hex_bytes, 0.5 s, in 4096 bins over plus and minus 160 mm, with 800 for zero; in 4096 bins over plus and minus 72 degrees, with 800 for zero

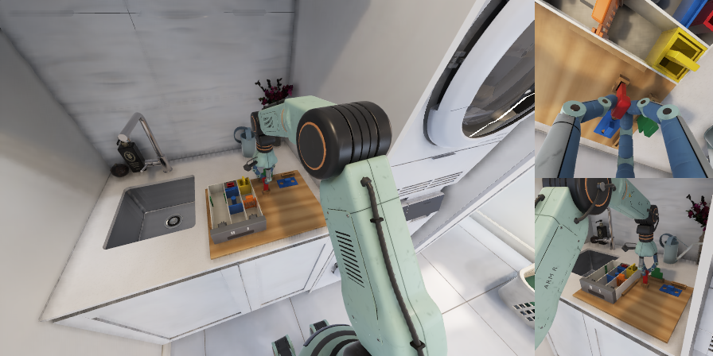R -8 514 540, 1 100 1, -29 -1 96, 10, tips 0 -17 146, 6 8 143, -8 9 143. Base. Head -18 43. Camera 609, 0 69 73, 100 0 0

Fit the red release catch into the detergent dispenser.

8007F9782800800800FEF8008017EF8317E58077E17EF807800800800800800
